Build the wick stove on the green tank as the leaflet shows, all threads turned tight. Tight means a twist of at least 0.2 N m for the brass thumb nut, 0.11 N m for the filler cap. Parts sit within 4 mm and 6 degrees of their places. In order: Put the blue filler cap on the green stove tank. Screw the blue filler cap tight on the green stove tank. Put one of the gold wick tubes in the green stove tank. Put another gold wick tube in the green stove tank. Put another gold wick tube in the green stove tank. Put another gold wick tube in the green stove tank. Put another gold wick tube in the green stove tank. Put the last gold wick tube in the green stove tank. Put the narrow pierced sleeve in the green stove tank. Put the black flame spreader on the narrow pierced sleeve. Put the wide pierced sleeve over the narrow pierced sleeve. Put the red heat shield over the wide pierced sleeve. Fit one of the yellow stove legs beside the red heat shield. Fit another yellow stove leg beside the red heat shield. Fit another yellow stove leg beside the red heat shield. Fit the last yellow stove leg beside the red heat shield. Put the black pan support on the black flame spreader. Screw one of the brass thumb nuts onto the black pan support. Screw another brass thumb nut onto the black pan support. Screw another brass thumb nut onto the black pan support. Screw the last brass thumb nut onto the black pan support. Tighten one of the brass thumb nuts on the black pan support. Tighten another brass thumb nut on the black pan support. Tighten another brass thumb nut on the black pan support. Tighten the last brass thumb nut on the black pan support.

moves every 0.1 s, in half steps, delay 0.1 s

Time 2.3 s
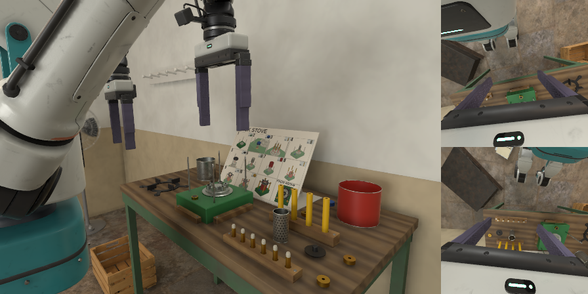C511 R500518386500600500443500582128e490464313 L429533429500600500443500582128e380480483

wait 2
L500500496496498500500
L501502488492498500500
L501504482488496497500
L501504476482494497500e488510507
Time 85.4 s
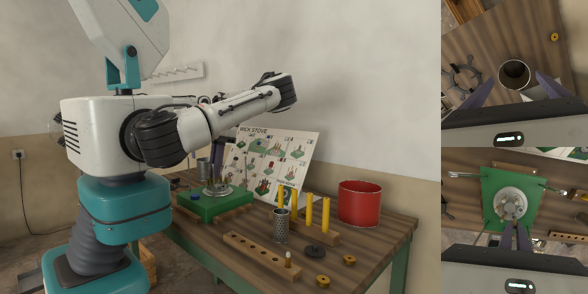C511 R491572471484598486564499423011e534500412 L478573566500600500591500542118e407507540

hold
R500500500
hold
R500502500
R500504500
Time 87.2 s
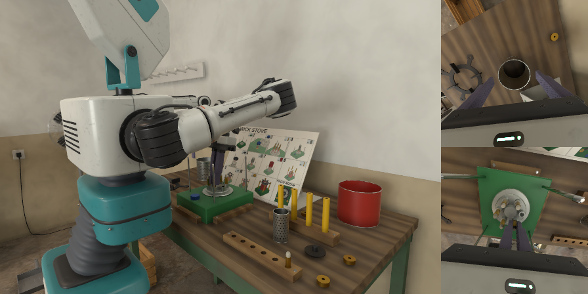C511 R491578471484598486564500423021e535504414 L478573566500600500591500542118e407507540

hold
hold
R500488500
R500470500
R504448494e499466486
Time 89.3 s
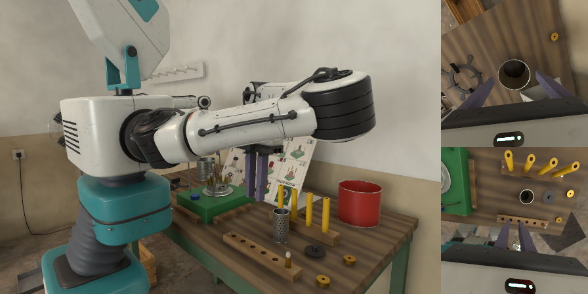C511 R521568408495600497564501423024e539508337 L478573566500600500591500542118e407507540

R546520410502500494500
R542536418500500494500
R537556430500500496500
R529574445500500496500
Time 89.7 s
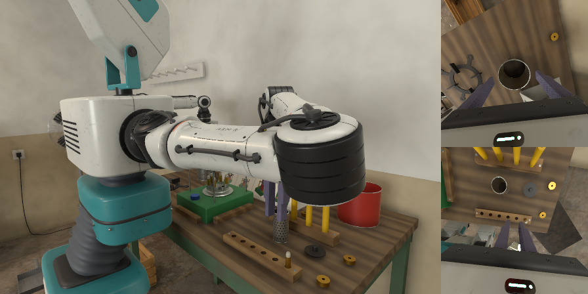C511 R531573388498600500564501423024e524520315 L478573566500600500591500542118e407507540

R518584467
R509576484500500498500
R504556494
R502534500
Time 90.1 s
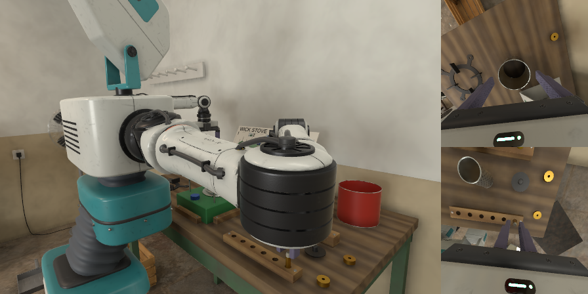C511 R535590380500600500564500423024e514525308 L478573566500600500591500542118e407507540

R500514500
hold
hold
hold
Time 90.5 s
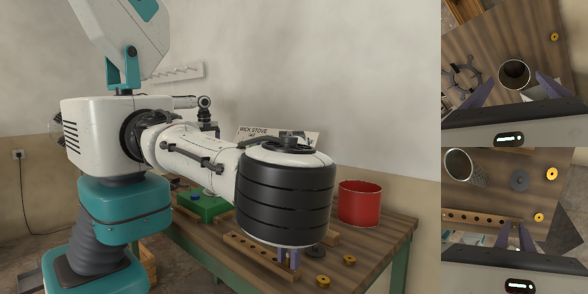C511 R535595380500600500564500423024e514524308 L478573566500600500591500542118e407507540

R500500500500500500476
hold
hold
hold
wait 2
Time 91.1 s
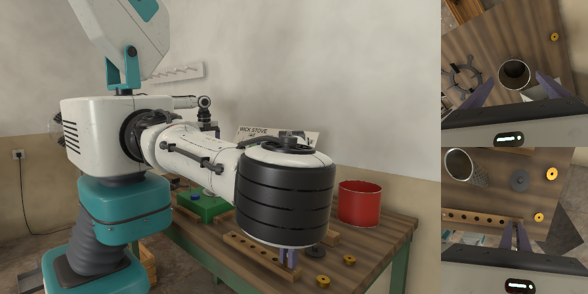C511 R535595380500600500564500423011e514524308 L478573566500600500591500542118e407507540

R500488500e498508500
R500468500
R495452514
R484448537
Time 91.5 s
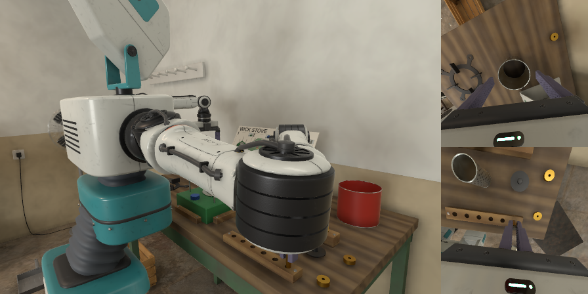C511 R535590380500600500564500423011e514526308 L478573566500600500591500542118e407507540

R475456563
R468472583
R464482594
R461486598
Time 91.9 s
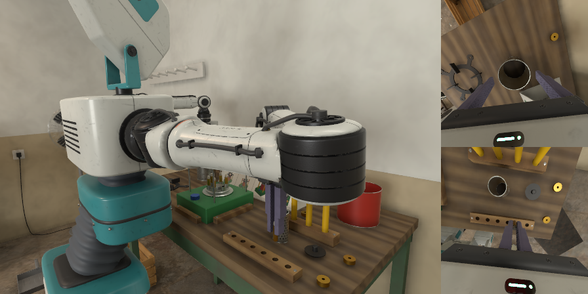C511 R529582395501600499564499423011e527519318 L478573566500600500591500542118e407507540

R461486598e563450605
R461486596
R463484596
R461486596
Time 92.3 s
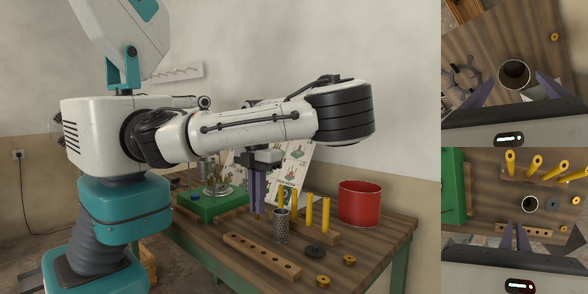C511 R521578416500600499564499423011e542508342 L478573566500600500591500542118e407507540

R461486596
R461486596
R461486596e497472610
R461486596
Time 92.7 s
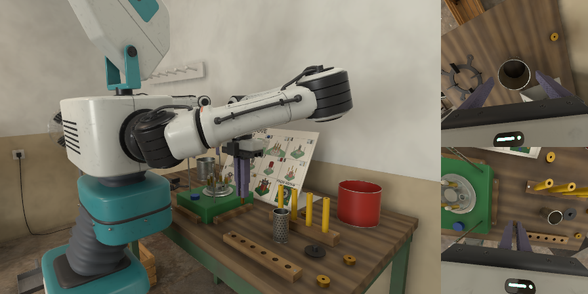C511 R512575438500600499564499423011e546502369 L478573566500600500591500542118e407507540

R463484596
R463486596
R464486594
R464486588
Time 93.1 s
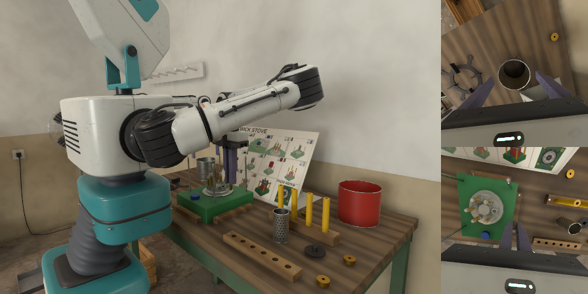C511 R504572459500600499564499423011e543498392 L478573566500600500591500542118e407507540

R473494571
R484510543
R495516520
R500510506
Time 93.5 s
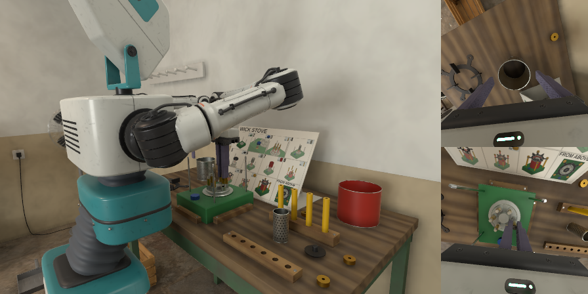C511 R499572473500600500564500423011e537498407 L478573566500600500591500542118e407507540

hold
hold
hold
R500502500
R500506500
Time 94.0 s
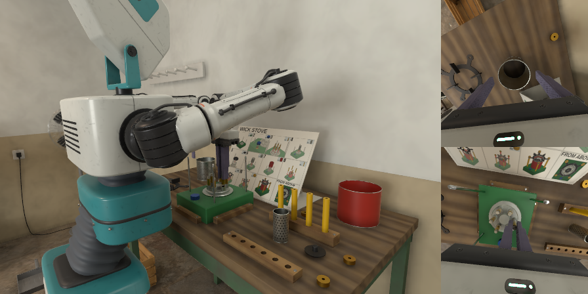C511 R499573473500600500564500423011e536499408 L478573566500600500591500542118e407507540

R498512500
R500516500
R500516500
R500516500
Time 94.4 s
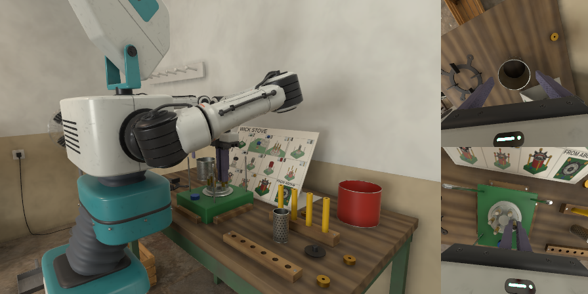C511 R499576473500600500564500423011e537500408 L478573566500600500591500542118e407507540

R500516500
R500514500
R500508500
hold
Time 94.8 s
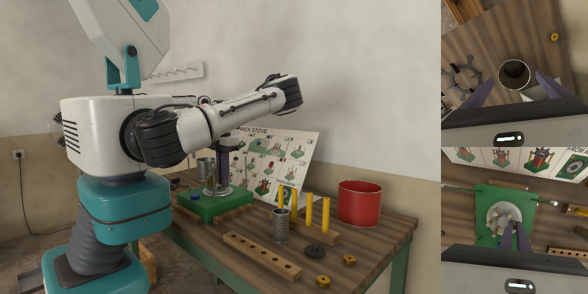C511 R499579473500600500564500423011e537502409 L478573566500600500591500542118e407507540

hold
R500502500500500500540
R500502500500500500540
R500502500500500500540
R500502500500500500540
R500500500500500500522
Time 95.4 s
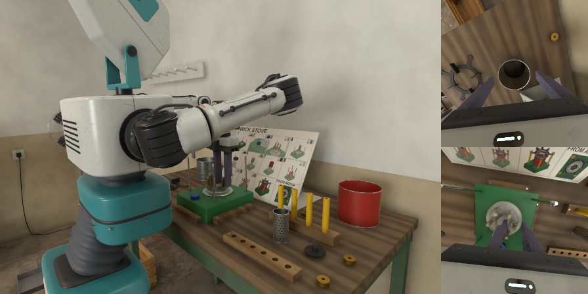C511 R499579473500600500564500423050e537502409 L478573566500600500591500542118e407507540

hold
hold
hold
R500488500
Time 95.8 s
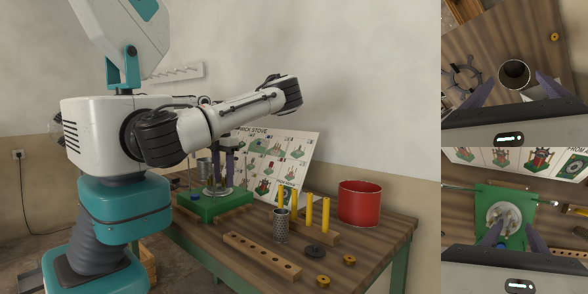C511 R499579473500600500564500423062e537502409 L478573566500600500591500542118e407507540

R500468500
R504448494
R511432484
R523438469e508466458
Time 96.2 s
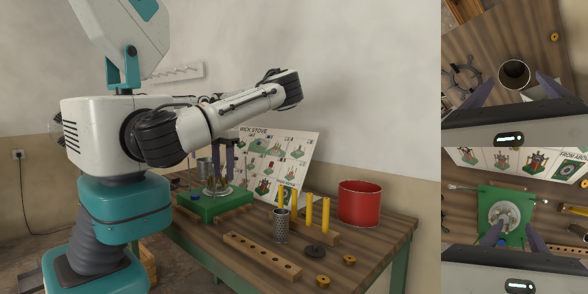C511 R500571472500600500564500423062e537499408 L478573566500600500591500542118e407507540

R541462446
R551488428
R558506421
R560516419
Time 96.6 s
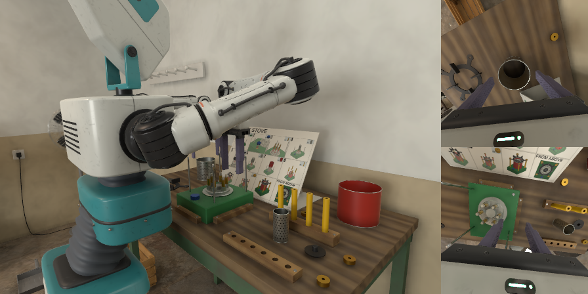C511 R509564459500600501564500423062e541494394 L478573566500600500591500542118e407508540

R560516419
R560516419
R560516417
R562516417e498520404
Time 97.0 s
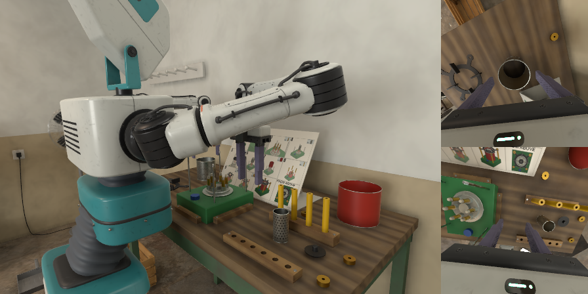C511 R522567441500600501564500423062e546500372 L478573566500600500591500542118e407508540

R560516419
R558516421
R556520425
R543526444
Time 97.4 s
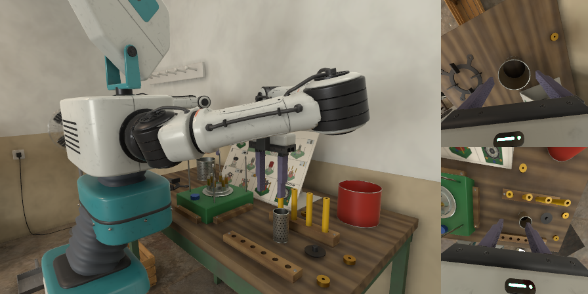C511 R535571423500600501564500423062e544506350 L478573566500600500591500542118e407507540

R521532471
R506528492
hold
R500502500
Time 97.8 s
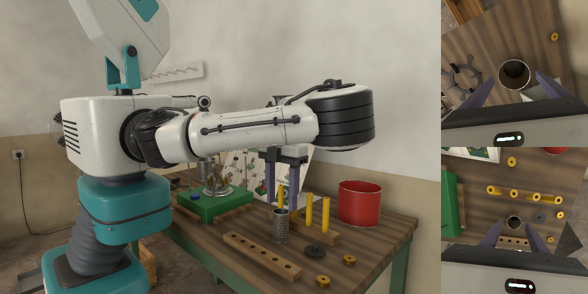C511 R539577417500600500564500423062e542510342 L478573566500600500591500542118e407507540

hold
hold
R500520500
R498542500
R500548500
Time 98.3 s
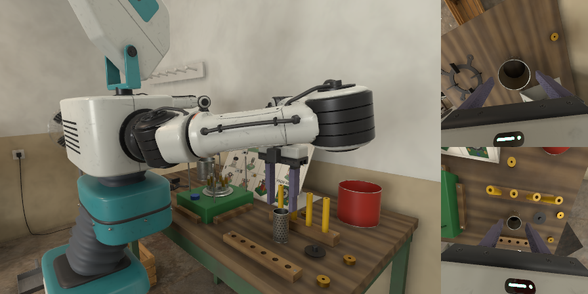C511 R539579417500600500564500423062e542511342 L478573566500600500591500542118e407507540

R500540500
R500522500
hold
R500500500
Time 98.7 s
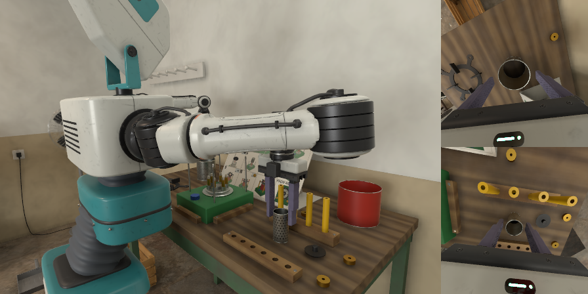C511 R539587417500600500564500423062e542514342 L478573566500600500591500542118e407507540

hold
R500500500500500500460
R500500500500500500460
R500500500500500500460
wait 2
R500500500500500500460
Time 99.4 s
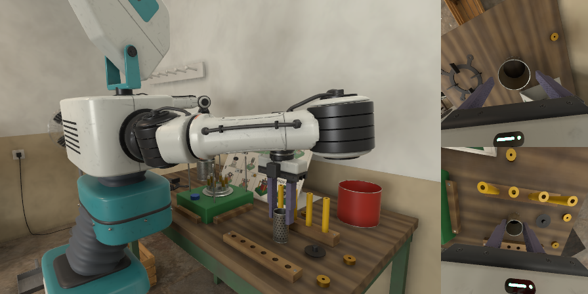C511 R539587417500600500564500423044e542514342 L478573566500600500591500542118e407507540

R500496502500500500490
R498478504500500500490e500486504
R493458512500500500490e502478510
R478446533e508470532
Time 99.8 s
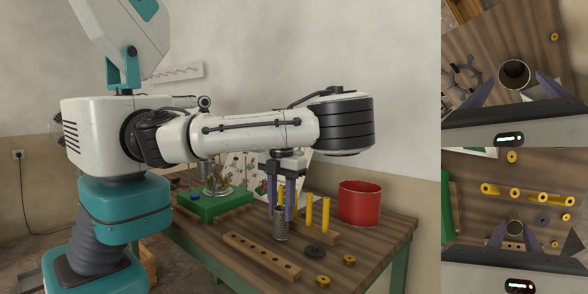C511 R539584418500600500564500423044e542512343 L478573566500600500591500542118e407507540

R461440556
R453438570
R451442574
R449442574
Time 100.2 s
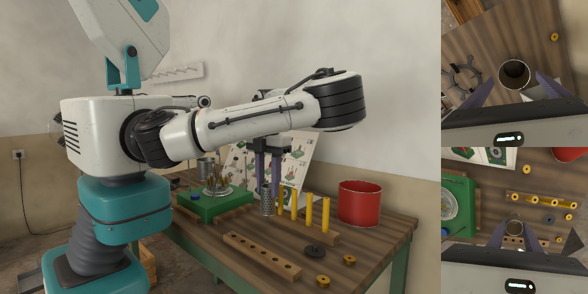C511 R530570430501600500564499423044e545505355 L478573566500600500591500542118e407507540

R448442576
R448446576
R446450578e482458585
R442458579e476462587
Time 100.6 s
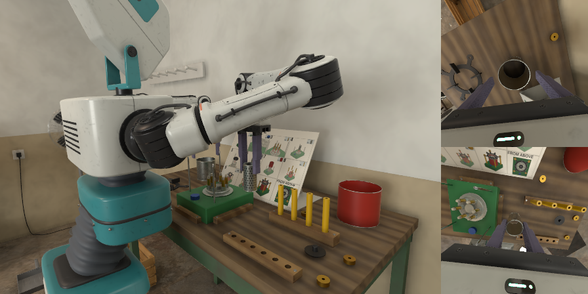C511 R519558447500600499564499423044e545496375 L478573566500600500591500542118e407507540

R438468581e470470589
R434482581e466478591
R432492581e462486588
R434498579e458492584
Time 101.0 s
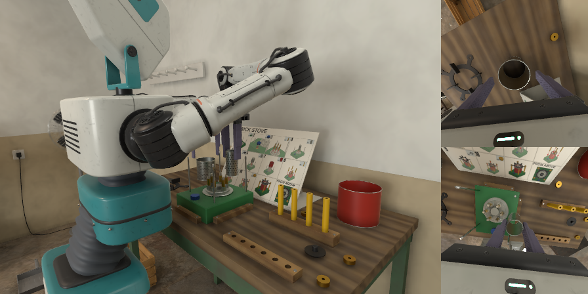C511 R505552465500600499564499423044e538489395 L478573566500600500591500542118e407507540

R441502571e456496574
R458512550
R477520525
R492516510
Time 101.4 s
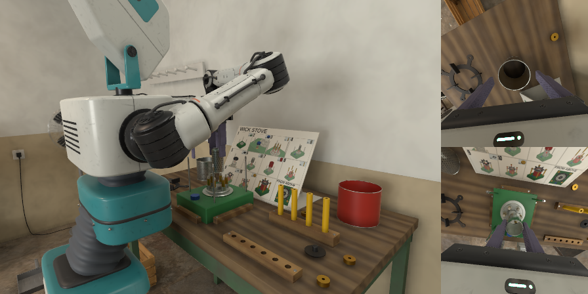C511 R494554479500600499564499423044e529488412 L478573566500600500591500542118e407507540

hold
hold
hold
R502502500
R502508500
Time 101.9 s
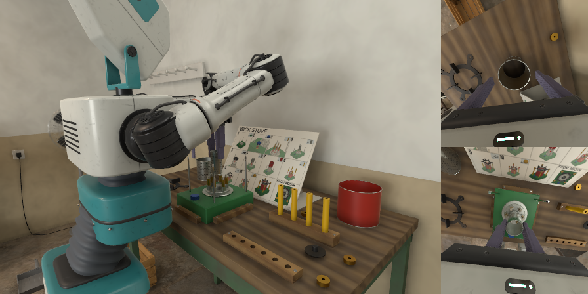C511 R494555479500600500564500423044e529489413 L478573566500600500591500542118e407507540

R502526500
R502540500
R500544500
R500540500
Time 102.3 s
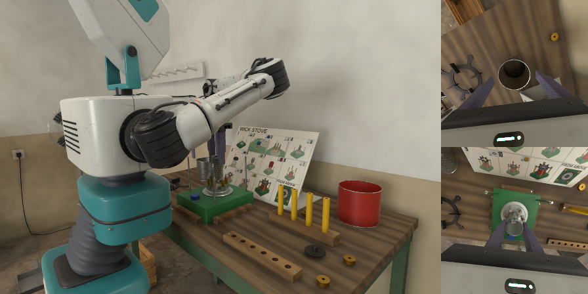C511 R494562479500600500564500423043e530491414 L478573566500600500591500542118e407507540

R500532500
R500524500
R500520500
R500518498
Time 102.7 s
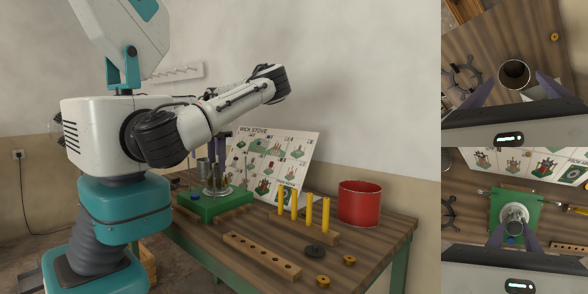C511 R494568479500600500564500423043e531495414 L478573566500600500591500542118e407507540

R500512498
hold
hold
R500504500500500500511
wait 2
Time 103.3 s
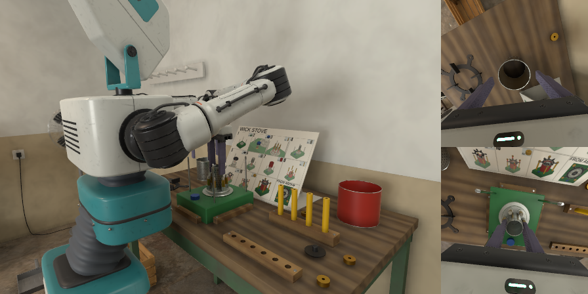C511 R494570479500600500564500423043e531496415 L478573566500600500591500542118e407507540

hold
hold
hold
R500496502
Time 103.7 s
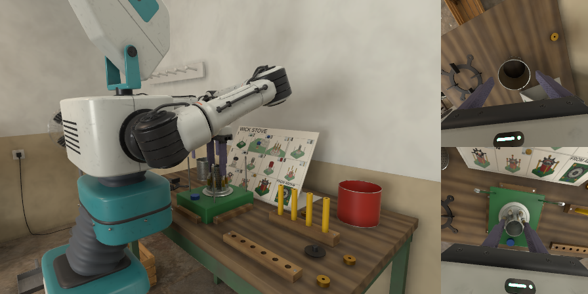C511 R494570479500600500564500423054e531496415 L478573566500600500591500542118e407507540

R500478502
R500454498
R506428490
R517416481
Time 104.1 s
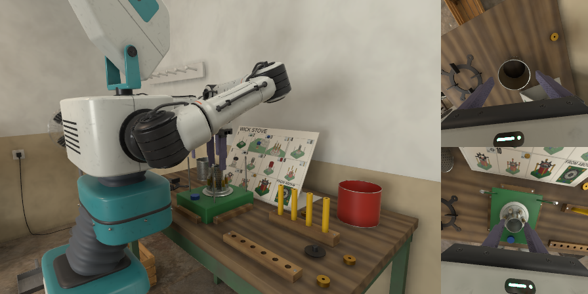C511 R494563479500600500564500423054e531494414 L478573566500600500591500542118e407507540

R532434459
R549464440
R559500427
R564524421
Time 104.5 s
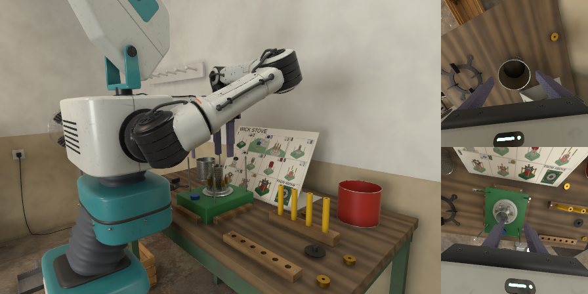C511 R502551469500600501564500423054e534488403 L478573566500600500591500542118e407507540

R564536421
R562540421e532526409
R564540421e524526407
R564538421e518530407
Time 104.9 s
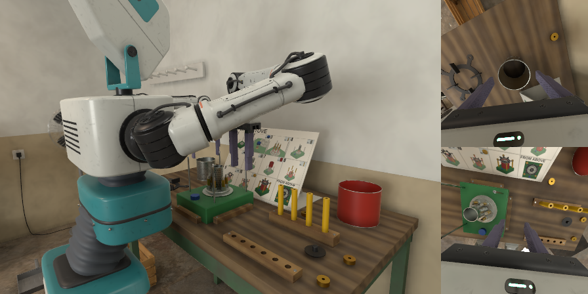C511 R516559451500600501564500423054e543494383 L478573566500600500591500542118e407507540

R564540421
R564540421
R564540421
R562540421
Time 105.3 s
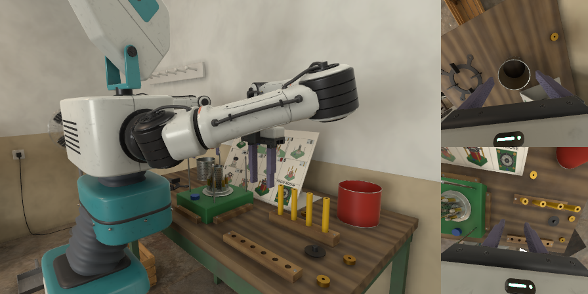C511 R530568433500600501564500423054e546501362 L478573566500600500591500542118e407507540

R562538421
R564538421
R564540421
R564540423
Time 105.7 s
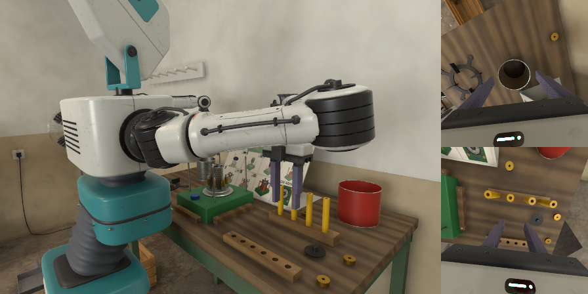C511 R544577415500600500564500423054e542510342 L478573566500600500591500542118e407507540

R561538427
R555540433
R534542458
R513538483
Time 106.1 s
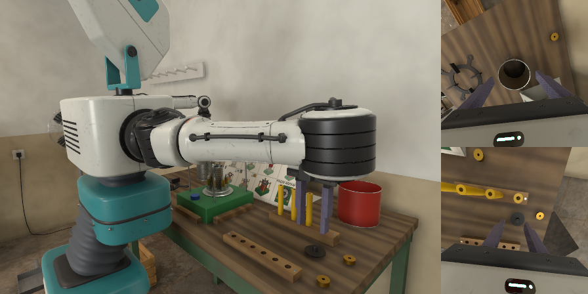C511 R556586400500600500564500423054e535517328 L478573566500600500591500542118e407507540

R504522496
hold
hold
hold
hold
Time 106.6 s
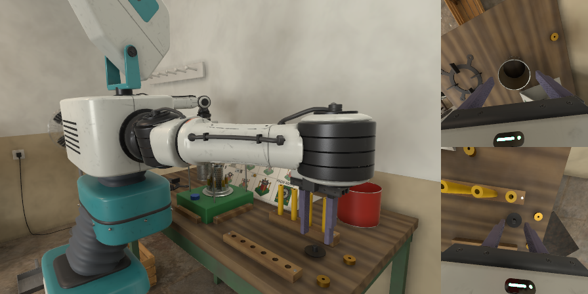C511 R557590399500600500564500423054e534518327 L478573566500600500591500542118e407507540

R500518502500500500478e500494502
R498538502
R498540500
R500536500
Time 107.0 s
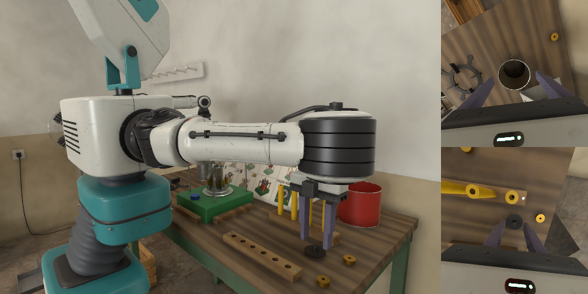C511 R557595399500600500564500423040e535518328 L478573566500600500591500542118e407507540

R500520500
R500506500
hold
hold
hold
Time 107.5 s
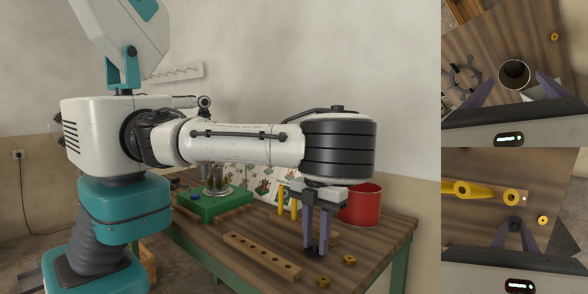C511 R557599399500600500564500423032e535519328 L478573566500600500591500542118e407507540

hold
R500500500500500500468
hold
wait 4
R498488502
